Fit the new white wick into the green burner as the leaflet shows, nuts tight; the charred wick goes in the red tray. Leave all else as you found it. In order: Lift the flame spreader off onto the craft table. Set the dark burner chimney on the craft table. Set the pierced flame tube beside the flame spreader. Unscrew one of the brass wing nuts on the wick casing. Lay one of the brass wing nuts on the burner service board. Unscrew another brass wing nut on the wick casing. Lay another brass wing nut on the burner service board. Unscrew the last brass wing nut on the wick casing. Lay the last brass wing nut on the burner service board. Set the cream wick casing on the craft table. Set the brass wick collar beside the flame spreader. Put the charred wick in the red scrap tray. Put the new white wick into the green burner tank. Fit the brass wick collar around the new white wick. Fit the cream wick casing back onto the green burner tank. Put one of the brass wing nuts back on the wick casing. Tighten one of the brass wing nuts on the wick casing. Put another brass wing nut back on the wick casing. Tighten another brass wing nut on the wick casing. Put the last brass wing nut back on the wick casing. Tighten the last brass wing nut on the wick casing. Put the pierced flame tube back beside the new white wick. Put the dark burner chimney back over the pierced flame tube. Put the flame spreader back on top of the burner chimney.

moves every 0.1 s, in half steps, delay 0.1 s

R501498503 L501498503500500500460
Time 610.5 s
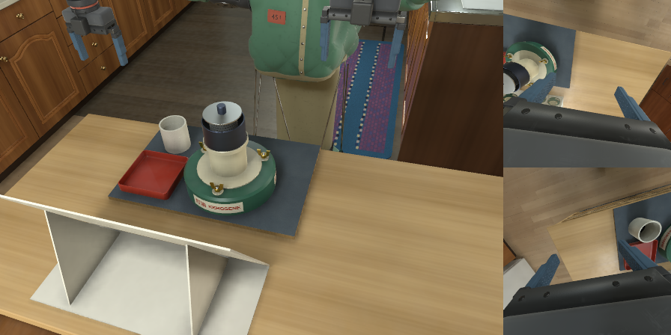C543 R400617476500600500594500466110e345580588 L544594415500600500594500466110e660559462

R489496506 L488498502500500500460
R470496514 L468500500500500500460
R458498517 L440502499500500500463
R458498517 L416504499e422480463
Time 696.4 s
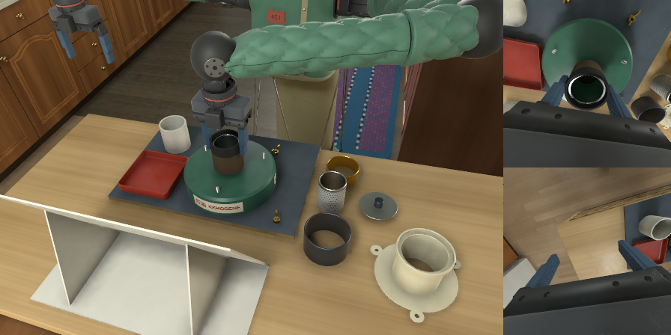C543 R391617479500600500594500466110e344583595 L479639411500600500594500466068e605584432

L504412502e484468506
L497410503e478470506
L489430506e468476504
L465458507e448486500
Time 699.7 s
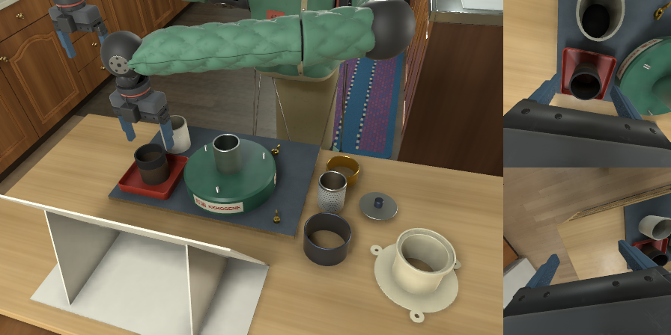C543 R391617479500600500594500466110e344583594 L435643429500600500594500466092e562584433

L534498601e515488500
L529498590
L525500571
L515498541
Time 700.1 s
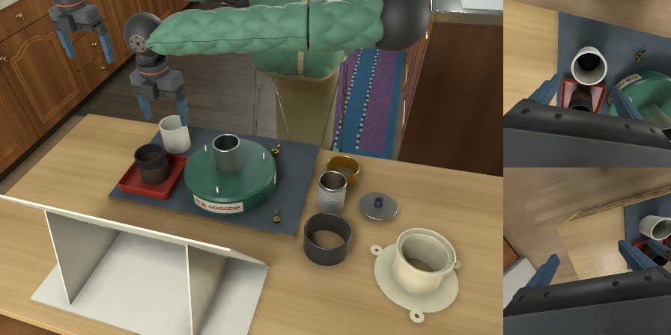C543 R391617479500600500594500466110e344583594 L441643447500600499594500466092e567581433

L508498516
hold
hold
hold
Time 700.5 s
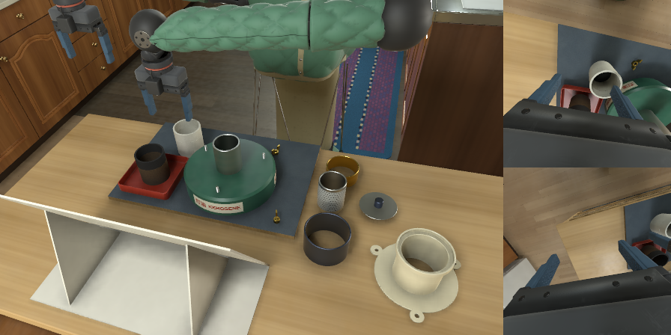C543 R391617479500600500594500466110e344583594 L442643449500600500594500466092e567581433

hold
L518496494500484500500
L534498486500466500500
L550498478500450500500
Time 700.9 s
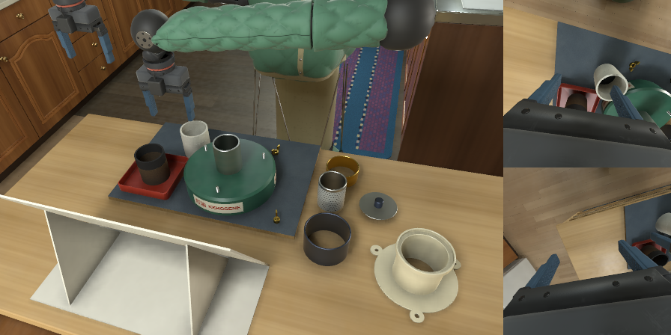C543 R391617479500600500594500466110e344583594 L444643448500600500597500474092e569580433

L559496473500442500500
L553496477500448500500e540496497
L535498484500464500500e524496499
L518498494500482500500e509500499
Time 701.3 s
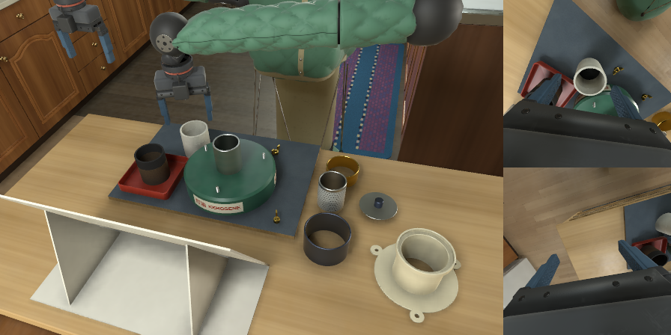C543 R391617479500600500594500466110e344583595 L455643442500600500599500515092e581578433

L506496500
L502496501500500500500
hold
L504500502
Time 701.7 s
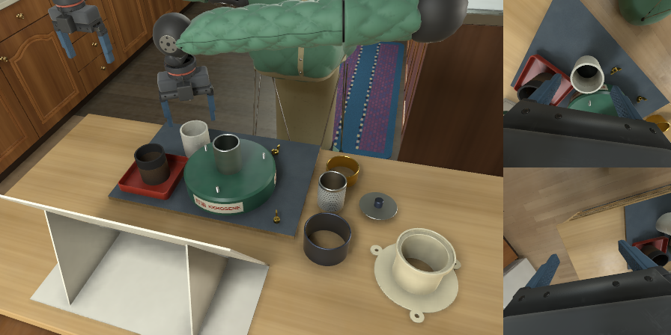C543 R391617479500600500594500466110e344583595 L456643442500600500599500517092e582577433

L504510502
L502524501
L502538501
L502546501
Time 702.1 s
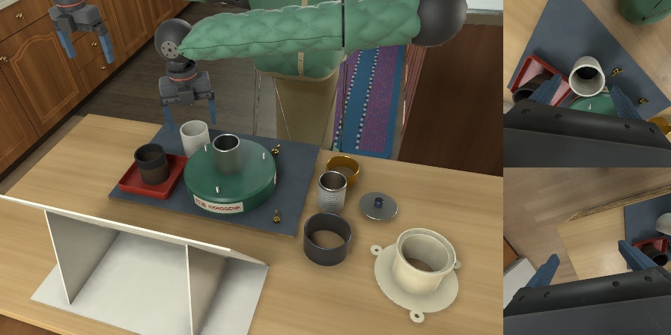C543 R391617479500600500594500466110e344583594 L456647442500600500599500517092e582579432

L504540502
L504526502
L501510503
L501500503
